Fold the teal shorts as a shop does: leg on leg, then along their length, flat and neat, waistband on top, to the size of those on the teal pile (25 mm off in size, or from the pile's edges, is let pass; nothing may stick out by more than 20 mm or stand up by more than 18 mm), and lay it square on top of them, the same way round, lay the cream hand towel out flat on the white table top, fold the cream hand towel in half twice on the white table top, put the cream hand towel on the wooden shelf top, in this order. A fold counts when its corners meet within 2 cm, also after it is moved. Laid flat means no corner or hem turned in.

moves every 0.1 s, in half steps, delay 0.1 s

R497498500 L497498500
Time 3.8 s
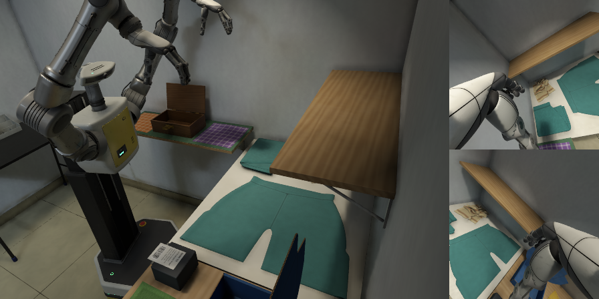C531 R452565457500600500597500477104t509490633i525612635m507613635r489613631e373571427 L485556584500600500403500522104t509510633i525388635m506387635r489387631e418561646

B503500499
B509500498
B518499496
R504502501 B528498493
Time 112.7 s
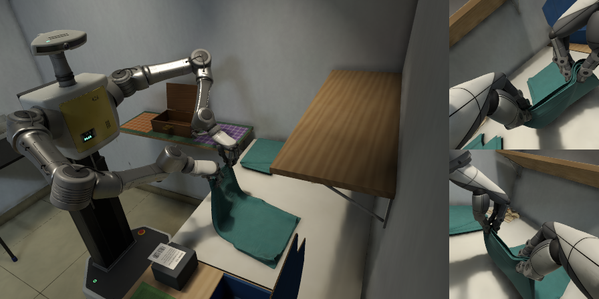C531 R474682485518594529598483496001t516538635i525554636m508556638r489552632e384617406 L489682513507600493417509555000t517458634i526444636m505446637r488448632e461593610

R497498498500500500500t506543478 Lt505460478
Rt506543478 Lt505460478
Rt506543478 Lt505460479
Rt506543478 Lt505460479
Rt506543478 Lt505460479
Rt506543478 Lt505460478 B505500500
Rt506543478 Lt505460478 B513499500
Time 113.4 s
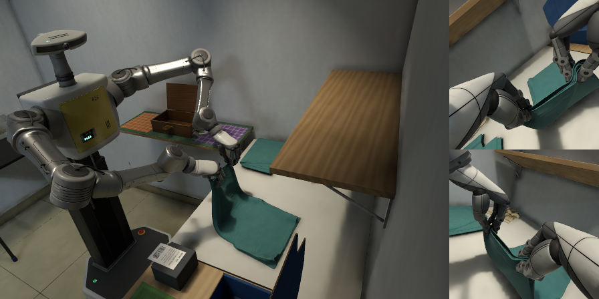C531 R475682485518594529598483496001t516538635i525554636m508556638r489552632e384616406 L490682513506600493417509555000t517458634i526444636m505446637r488448632e461593610

Rt506543478 Lt505460478 B523498500
Rt506543478 Lt505460479 B532497500
Rt506543478 Lt505460479 B539497500
Rt506543478 Lt505460479 B544497500
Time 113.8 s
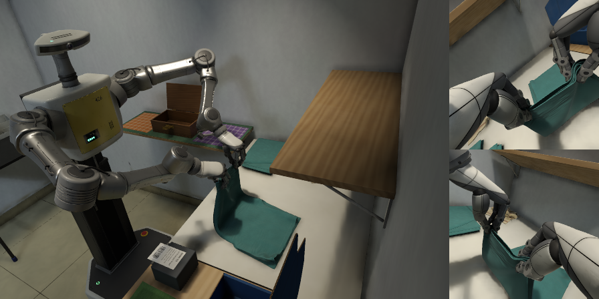C531 R482682480518594529598482496001t516538635i525554636m508556638r489552632e391617401 L497681508507600493417509555000t517458634i526444636m505446637r488448632e469593604

Rt506543478 Lt505460478 B547497500
Rt506543478 Lt505460478 B549496500
Rt506543478 Lt505460478 B548496500
Rt506543478 Lt505460479 B544497500
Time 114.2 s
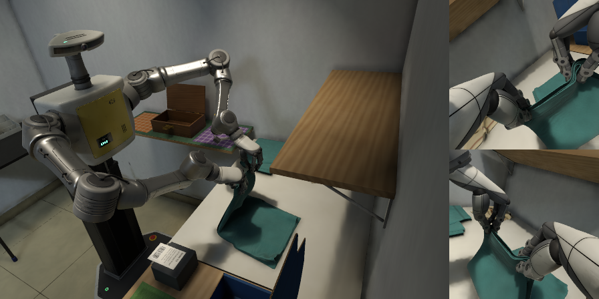C531 R499682469518594529598483496001t516538635i525554636m508556638r489552632e408616391 L515682497506600493417509555000t517458634i526444636m505446637r488448632e486593594

Rt506543478 L496496499t505460479 B540497500
Rt506543478 Lt505460478 B533497500
R494494501t506543478 Lt505460478 B525498500
Rt506543478 Lt505460478 B516499500
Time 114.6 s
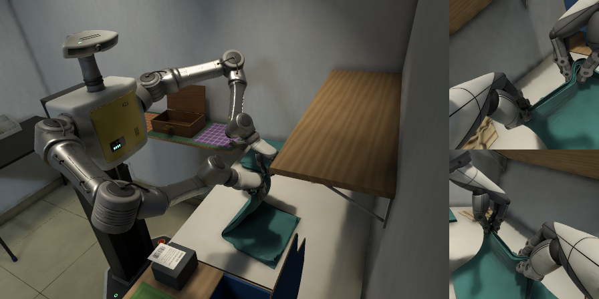C531 R514682460518594529598483496001t516538635i525554636m508556638r489552632e423616381 L529682488506600493417509555000t517458634i526444636m505446637r488448632e500593585

Rt506543478 Lt505460479
Rt506543478 Lt505460479
Rt506543478 Lt505460478
Rt506543478 Lt505460478
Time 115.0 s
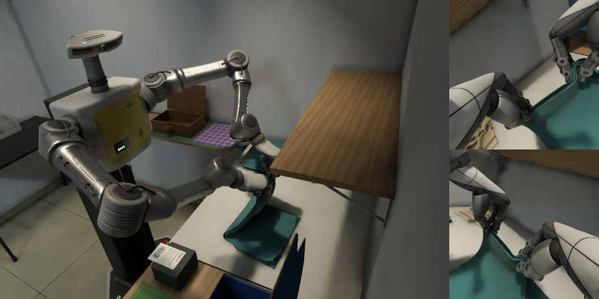C531 R517682458518594529598483496001t516538635i525554636m508556638r489552632e426616379 L533681486506600493417509555000t517458634i526444636m505446637r488448632e504592583

Rt506543478 Lt505460478
Rt506543478 Lt505460479
Rt506543478 Lt505460479
Rt506543478 Lt505460478
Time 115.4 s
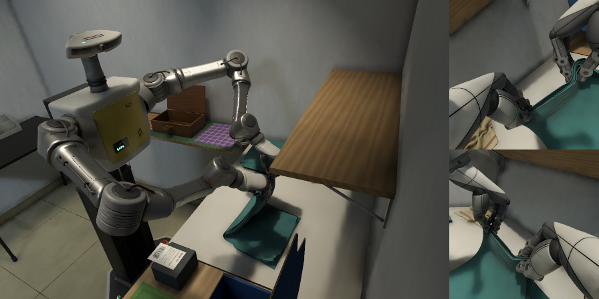C531 R517682458518594529598483496001t516538635i525554636m508556638r489552632e426616379 L533682486506600493417509555000t517458634i526444636m505446637r488448632e504593583

Rt506543478 Lt505460478
Rt506543478 Lt505460478
Rt506543478 Lt505460479
Rt506543478 Lt505460479
